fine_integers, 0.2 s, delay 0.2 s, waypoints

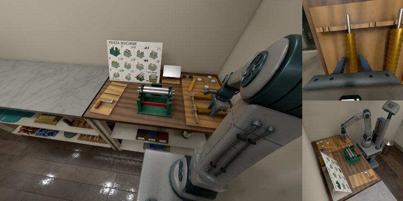R 403 -150 34, 0 0 -100, 100 1 0, 44. Base. Camera 1 161 538, 65 9 -75, 14 -99 0
40307,-15050,3408,-22104,-22307,-39,4423,0,0,0

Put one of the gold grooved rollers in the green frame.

40307,-15050,3808,-22090,-22449,-143,16,43,1,2
